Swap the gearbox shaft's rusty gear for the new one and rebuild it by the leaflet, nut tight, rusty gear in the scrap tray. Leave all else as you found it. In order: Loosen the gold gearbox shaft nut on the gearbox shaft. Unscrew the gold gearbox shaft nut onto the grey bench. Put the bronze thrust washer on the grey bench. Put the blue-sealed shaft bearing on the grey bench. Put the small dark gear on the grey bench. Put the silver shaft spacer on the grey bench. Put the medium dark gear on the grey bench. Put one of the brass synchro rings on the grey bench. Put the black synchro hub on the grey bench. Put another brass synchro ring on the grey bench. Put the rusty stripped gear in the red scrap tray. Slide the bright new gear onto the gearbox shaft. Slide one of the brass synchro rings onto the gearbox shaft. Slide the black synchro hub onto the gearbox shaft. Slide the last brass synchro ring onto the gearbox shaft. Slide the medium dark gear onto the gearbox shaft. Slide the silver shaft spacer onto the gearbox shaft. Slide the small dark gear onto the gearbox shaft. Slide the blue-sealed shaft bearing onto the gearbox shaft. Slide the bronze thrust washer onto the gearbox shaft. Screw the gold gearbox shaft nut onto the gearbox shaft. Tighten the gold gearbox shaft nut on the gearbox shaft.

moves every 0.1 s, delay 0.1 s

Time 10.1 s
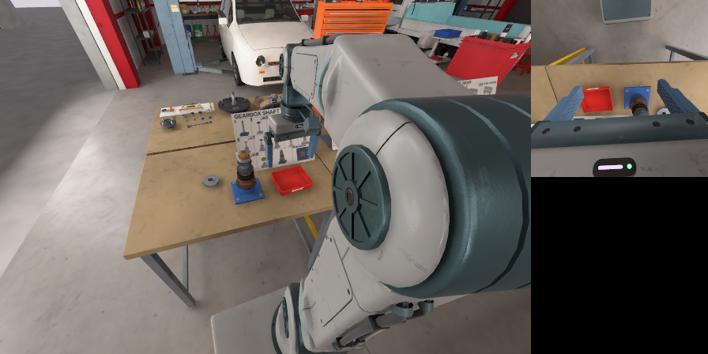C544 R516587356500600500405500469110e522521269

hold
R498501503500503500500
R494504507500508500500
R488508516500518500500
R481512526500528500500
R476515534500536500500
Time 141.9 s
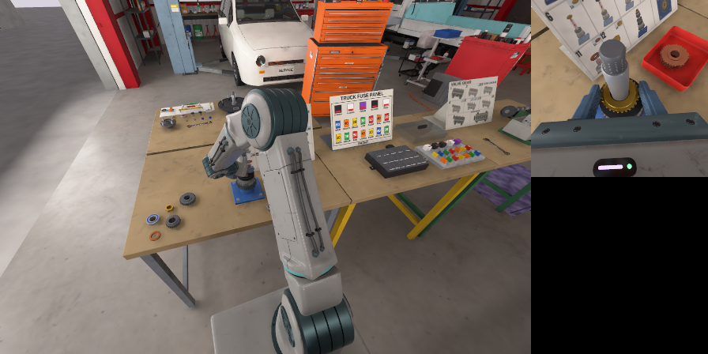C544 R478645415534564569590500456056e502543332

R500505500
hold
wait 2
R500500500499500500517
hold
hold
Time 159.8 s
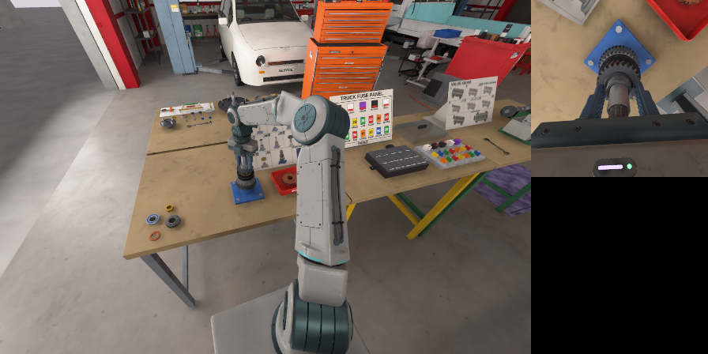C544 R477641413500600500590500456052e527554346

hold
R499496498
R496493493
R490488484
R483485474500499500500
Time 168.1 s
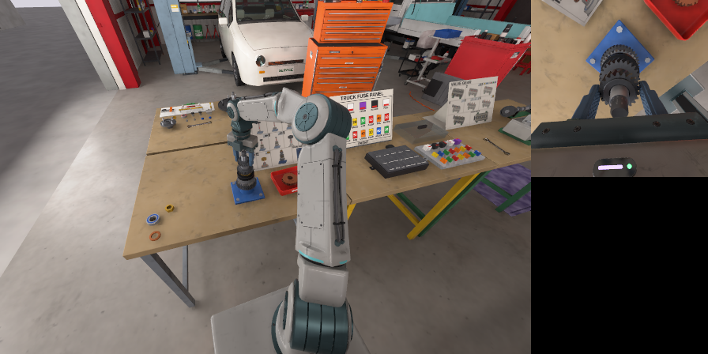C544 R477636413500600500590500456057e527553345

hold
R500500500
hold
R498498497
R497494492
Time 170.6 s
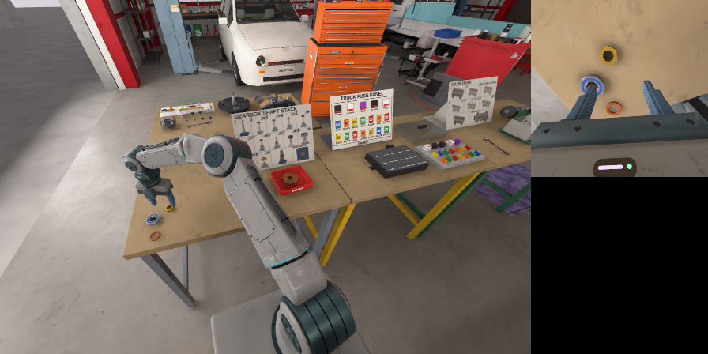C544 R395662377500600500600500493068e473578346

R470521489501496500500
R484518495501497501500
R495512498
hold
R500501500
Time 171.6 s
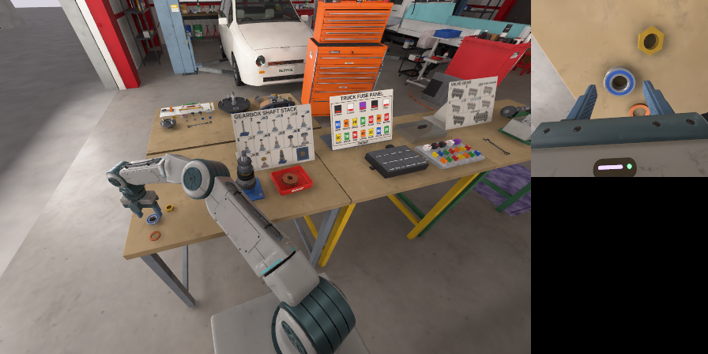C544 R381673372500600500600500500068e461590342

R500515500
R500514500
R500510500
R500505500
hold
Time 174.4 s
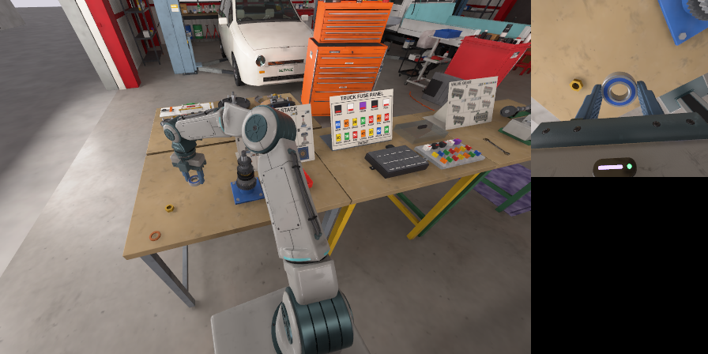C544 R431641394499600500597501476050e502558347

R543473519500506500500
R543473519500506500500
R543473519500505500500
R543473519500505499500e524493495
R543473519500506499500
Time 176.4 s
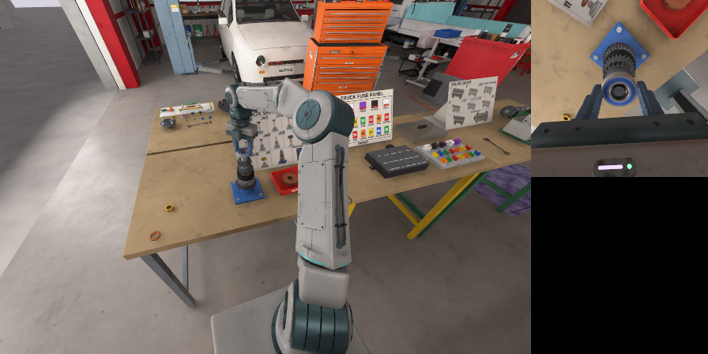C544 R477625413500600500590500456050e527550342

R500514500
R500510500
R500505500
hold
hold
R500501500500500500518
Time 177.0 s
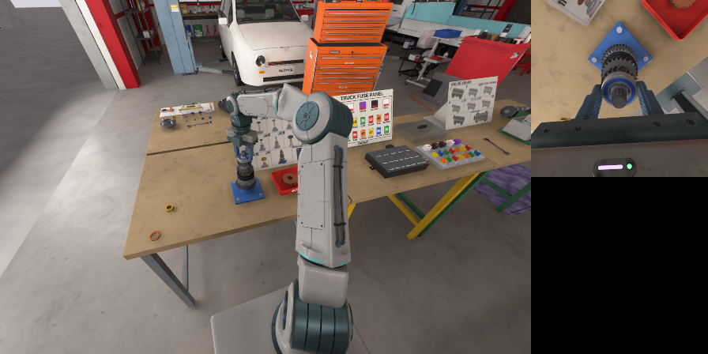C544 R477631414500600500590500456050e527552344

hold
hold
hold
R499497497
R497493492
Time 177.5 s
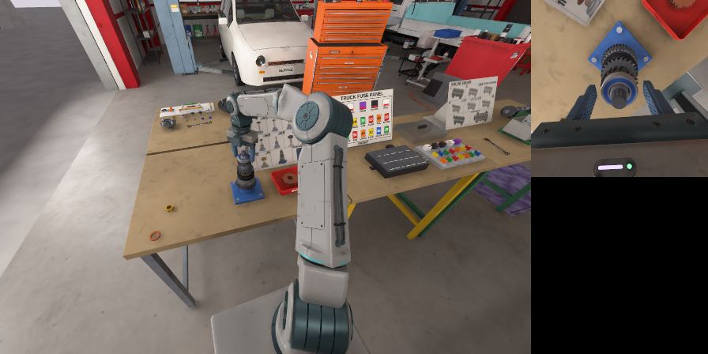C544 R477631413500600500590500456068e527552344

R491489484
R484486475500499500500
R476494471500497500500
R468510471500495500500
R463523474499494500500
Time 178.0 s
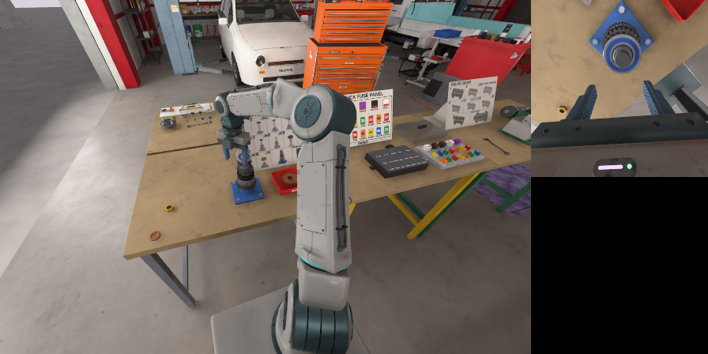C544 R469627403500600500591501459068e525546339

R459526475499493500500
R458524474500492500500
R457522472500492500500
R457520473500493500500e477510507
R456521473500493500500
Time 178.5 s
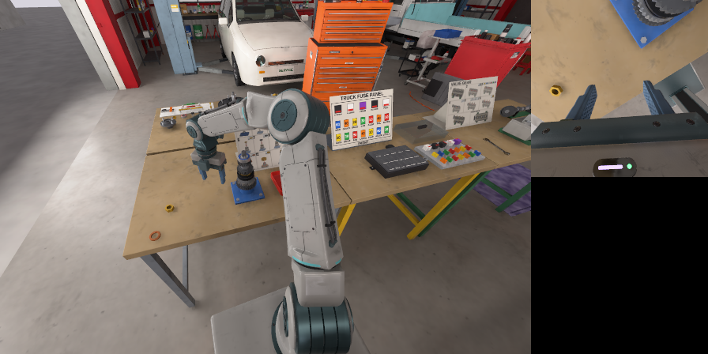C544 R447640388500600500596500471068e514548341

R457521473500493500490
R456520473500493500500
R456520473500493501500
R457521473500493501500
R457520473500492500500
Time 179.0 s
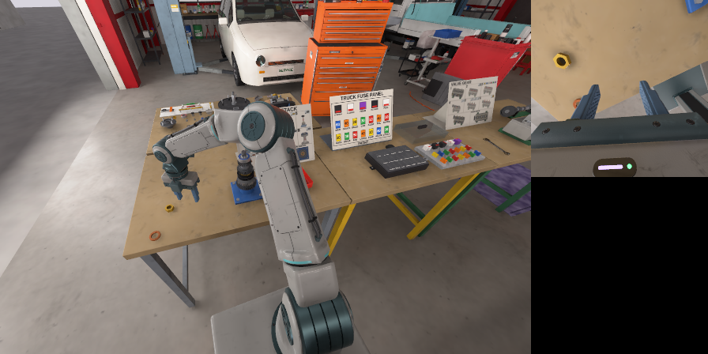C544 R423651374500600500599500484058e499555344

R456520473500492500500
R457521473500493500500
R457521473500493501500
R459521474501493501500
R463523477501494500500
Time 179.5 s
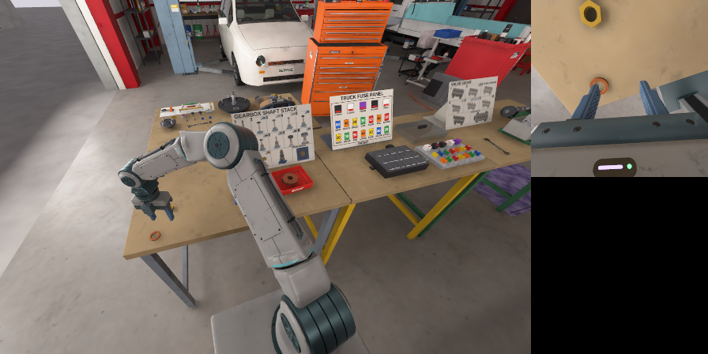C544 R400662360500600499600500498058e480566343

R472522483500495500500
R486519491
R496513497
hold
hold
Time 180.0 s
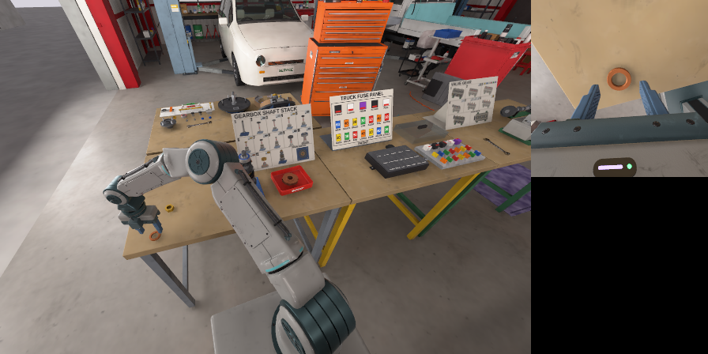C544 R390672354500600500600500504058e468575341

hold
hold
R500500500
R500501500
R500504500e501505504
R500509500e500507504
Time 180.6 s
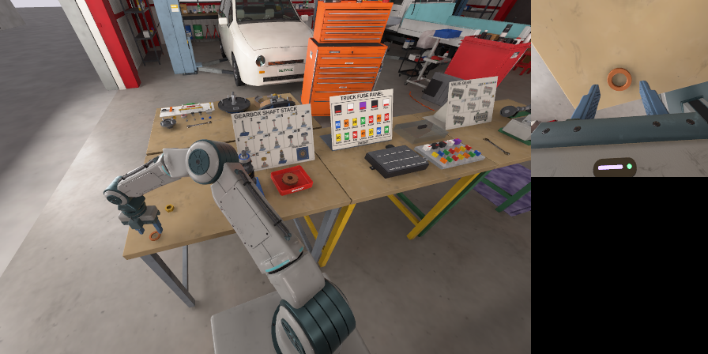C544 R390672354500600500600500504058e468575341

R500514500
R500517500
R500515500
R500510500
R500504500
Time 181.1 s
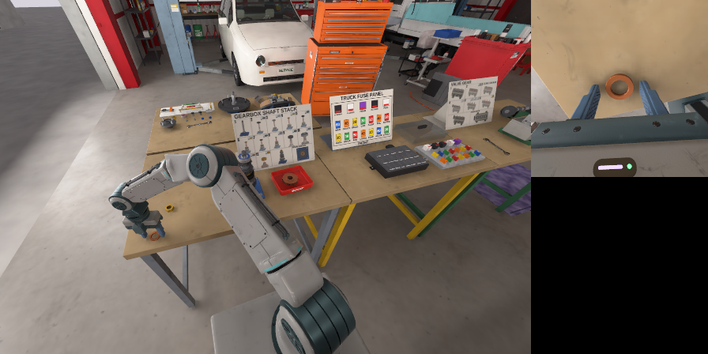C544 R390680354500600500600500504058e467580342

hold
hold
R501500500500500500473
hold
hold
hold
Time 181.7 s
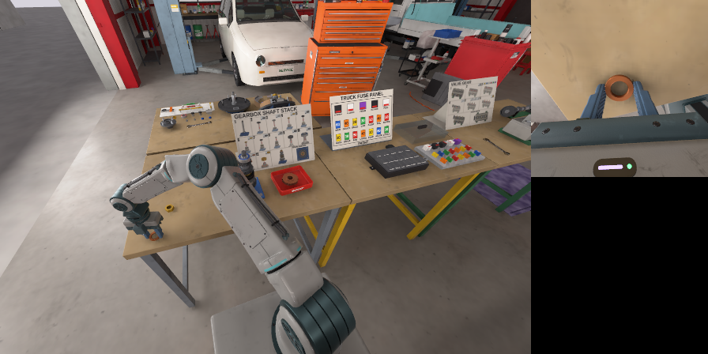C544 R390680354500600500600500504040e466580343

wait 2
R500493500
R502485502
R511475507500501500500
R520468514500503500500
R530468521500505500500
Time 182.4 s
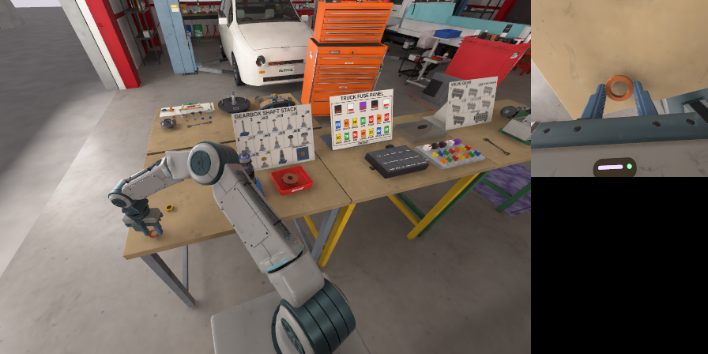C544 R392675355500600500600500503040e469576343

R537472525500506500500
R540474527499506500500
R540474527500506500500
R539474527500507500500
R539474527500507499500
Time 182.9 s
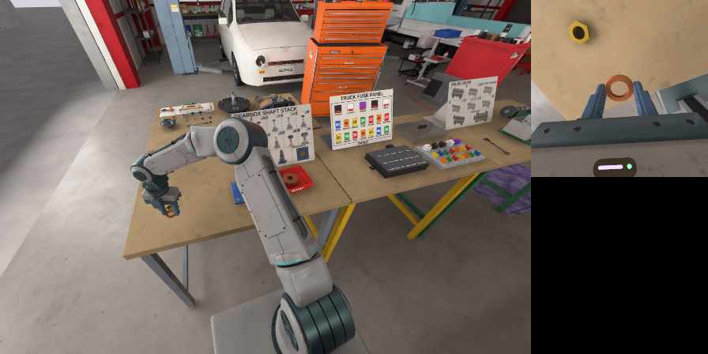C544 R410659368499600500600501493040e487563344

R540474527499506499500
R539474528500506500500
R539474527500507500500e531487499
R539474527500506500500
R540474527500506500500
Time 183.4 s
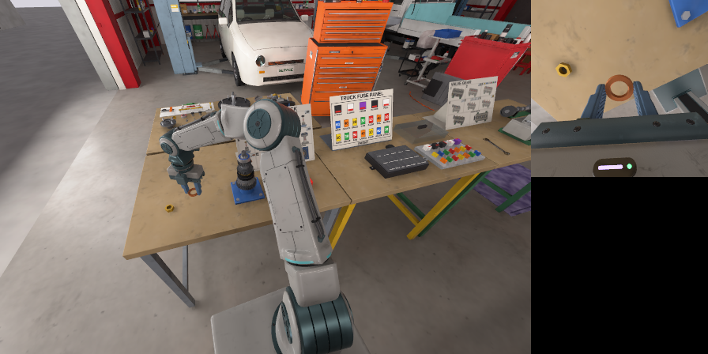C544 R432645382500600500598500480040e504554344

R540474527500506499500
R539474527500507499500
R539475528500507500500
R539474528500506500500
R539473527500506500500
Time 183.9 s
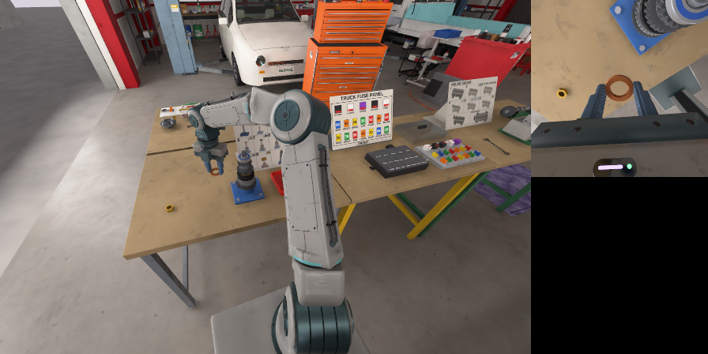C544 R453632397500600500595500469040e517549341

R539473527500506500500
R538474526500506499500
R533478522500506499500
R526485517500505500500
R516496511500503500500
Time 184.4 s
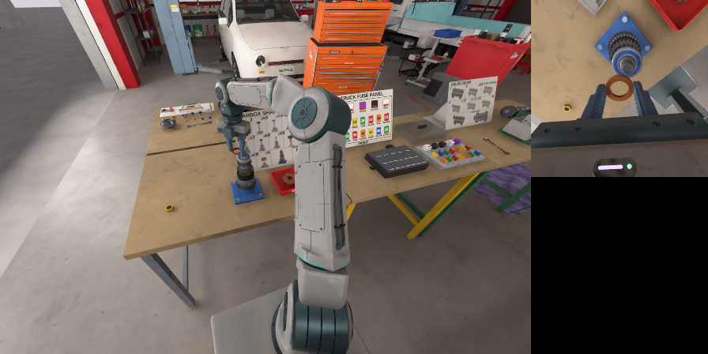C544 R473618410500600500591500459040e524548340

R508505506
R502507502
hold
hold
hold
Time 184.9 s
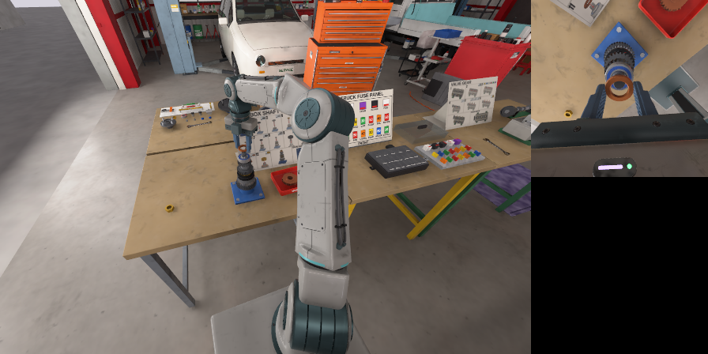C544 R477618413500600500590500456040e526548341

R500505500
R500512501
R500517501
R500519500
R500516499
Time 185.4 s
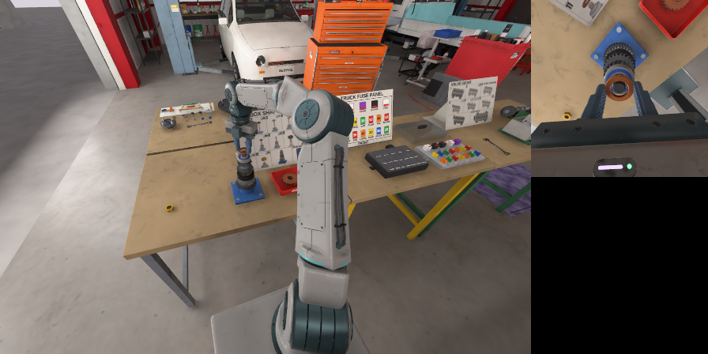C544 R477623413500600500590500456040e526550342

R500511500
hold
R500502500
hold
hold
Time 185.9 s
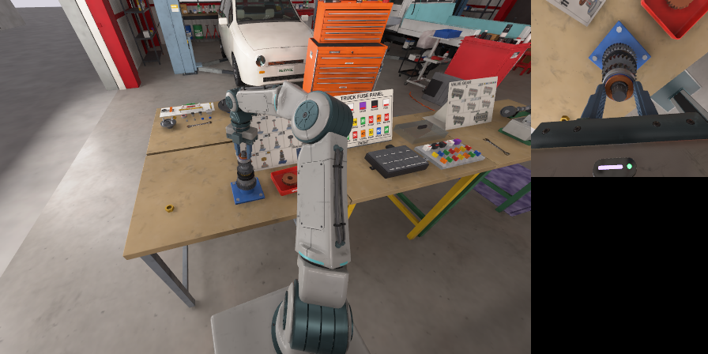C544 R477628413500600500590500456040e527551343

hold
R500501500
hold
hold
hold
R500500500500500500518
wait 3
R500499499
R498496495
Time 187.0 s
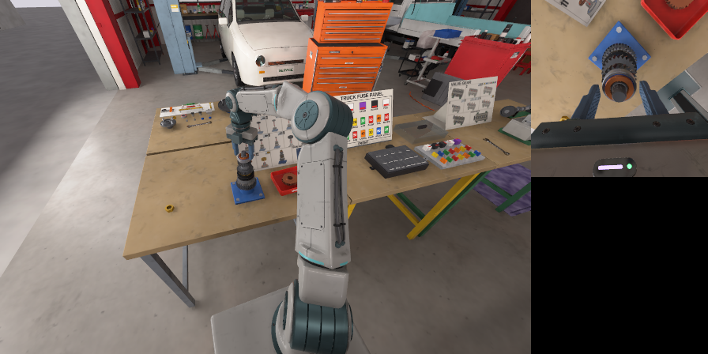C544 R477628413500600500590500456058e526551343

R494493489
R488489481e500490490
R481489476500499500500
R472502479500497500500
R464518485500495500500
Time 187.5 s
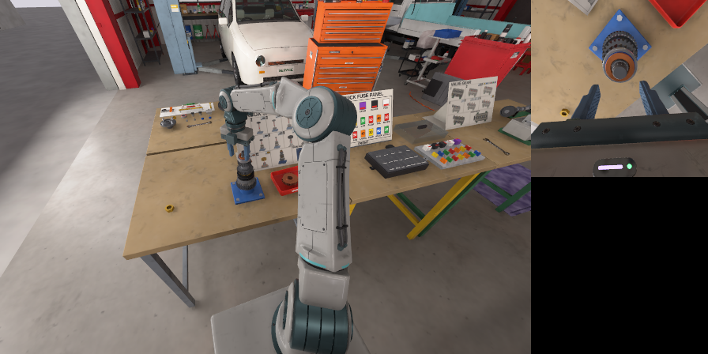C544 R472624406500600500590500457058e526547339

R458528489500494500500
R455529489500494500500
R453527489500494500500
R452526489500494500500
R452526489500493500500
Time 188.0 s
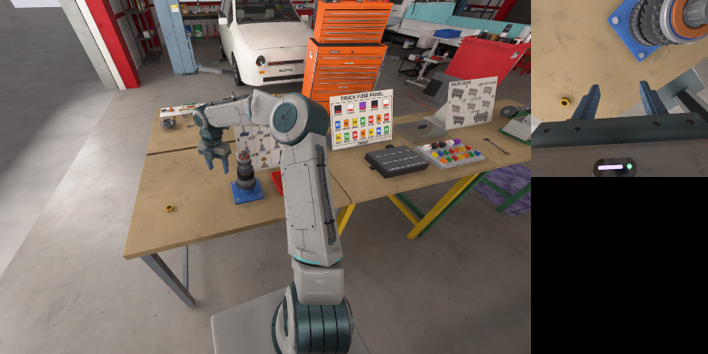C544 R450637399500600500594500466058e514553345

R453525489500493501490
R453525489500494501500
R452525489500494500500
R452526489501494500500
R452526489501494501500
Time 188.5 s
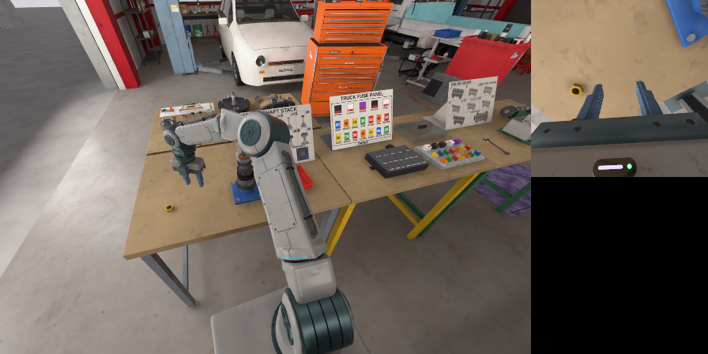C544 R424650394500600499597500478048e495565350

R453525489500494501500
R454526489500494500500
R457527490500494500500e464537497
R463527491501495500500
R478523495
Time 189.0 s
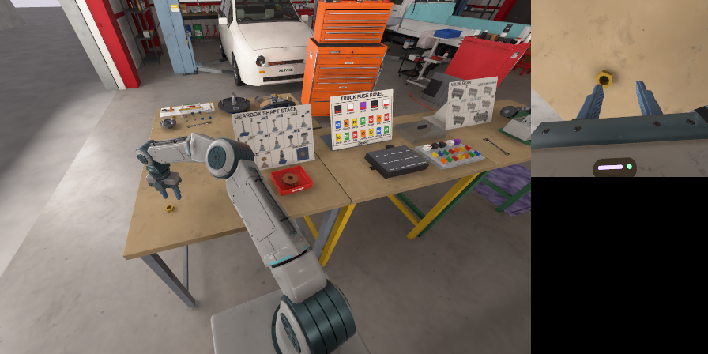C544 R400664388500600499599500489048e475582349

R490518498500499501500
R498509500
hold
hold
hold
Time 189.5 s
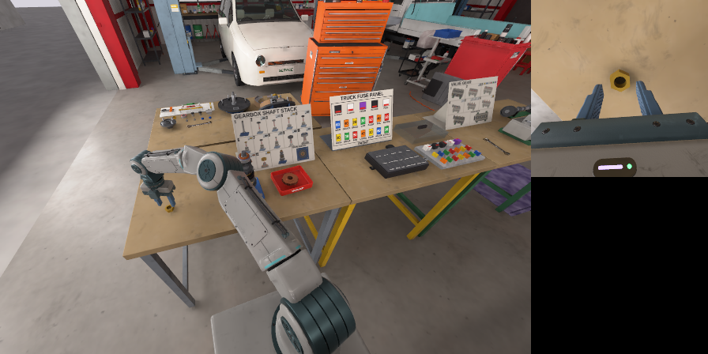C544 R393672387500600500600500492048e469590348

hold
R501504500
R501509500
R501515500
R500517500
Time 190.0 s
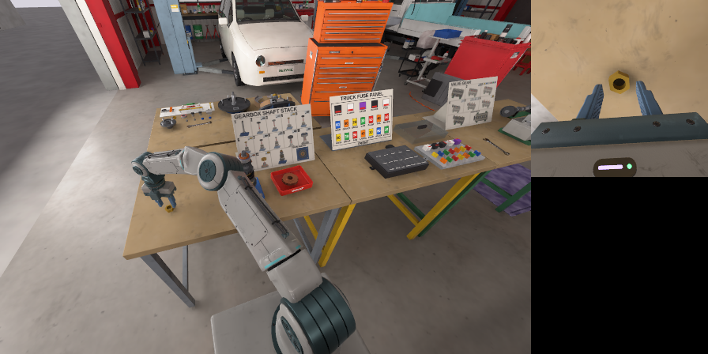C544 R394675387500600500600500491048e469591349

R500514499
R500510500
R500505500
hold
hold
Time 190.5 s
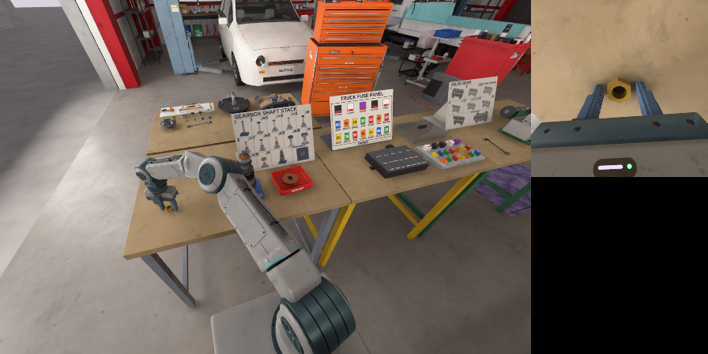C544 R393680387500600500600500491048e468594349

R500499500500500500473
hold
hold
hold
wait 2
R501493500
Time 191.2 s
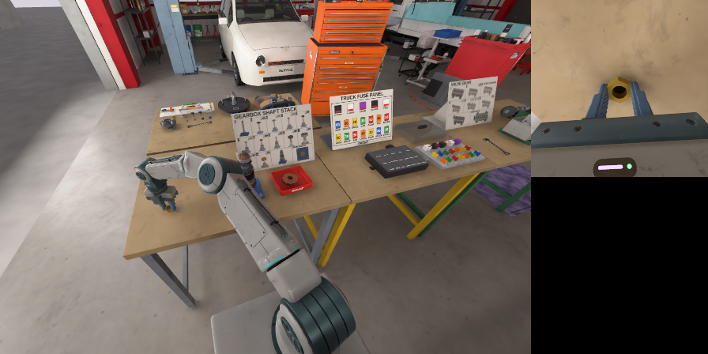C544 R393680387500600500600500491031e468594349

R502485501
R509473503
R519466506500501500500
R529462509500502500500
R536464511500502500500
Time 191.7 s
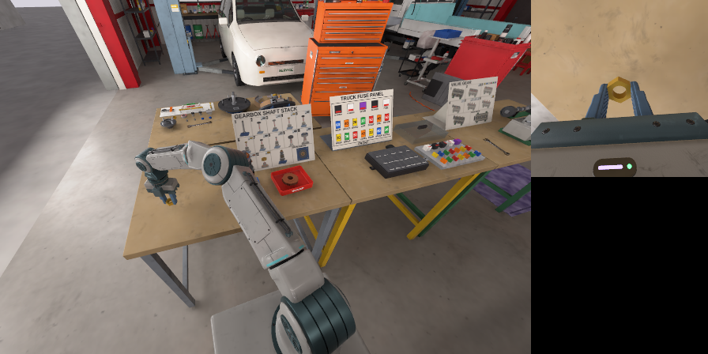C544 R399668389500600500600500490031e473586350

R539465512500502500500
R539465513500502499500
R539465513499502499500e533476501
R538465512499502500500
R539465513500502500500
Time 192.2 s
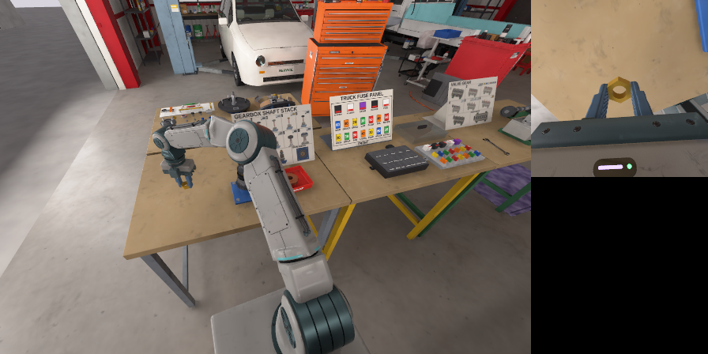C544 R420650395500600500599500487031e490569351

R539465513
R539466513500502500500
R540467513
R541468513500502499500
R542470514500502499500
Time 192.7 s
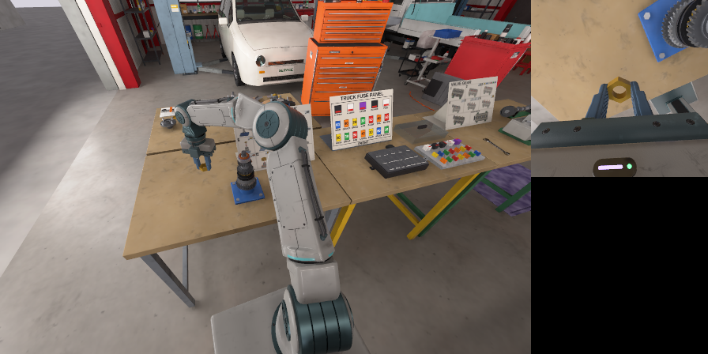C544 R441631402499600500599501483031e506557347

R543474514499502500500
R545477515499502500500
R547480516500502500500
R547482515500502500500
R542486513500502500500e523496496
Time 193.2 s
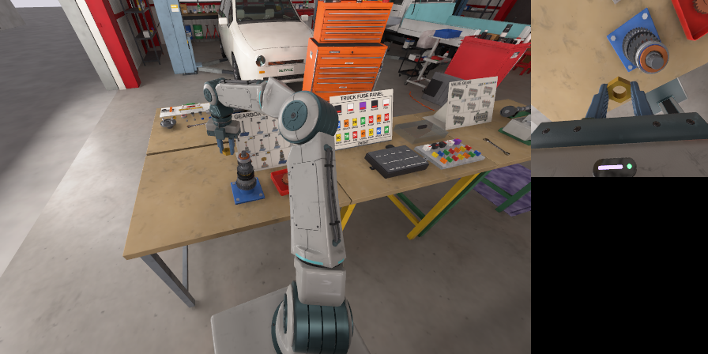C544 R465619409500600500598500480031e520551343

R534492511
R521501508500501499500
R510508504
R503508501
hold
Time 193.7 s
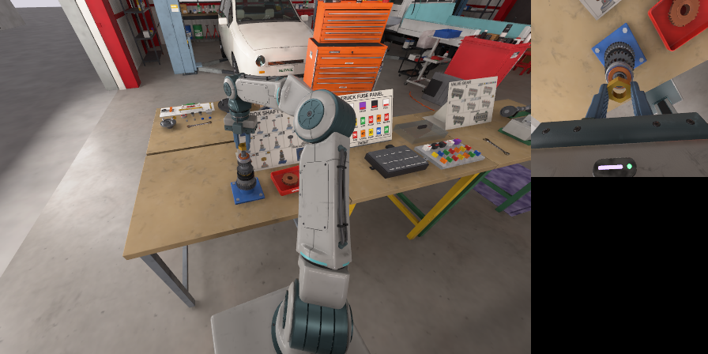C544 R477618413500600500597500478031e528550342

hold
hold
R499504499
R499508499
R500511500
R500511500
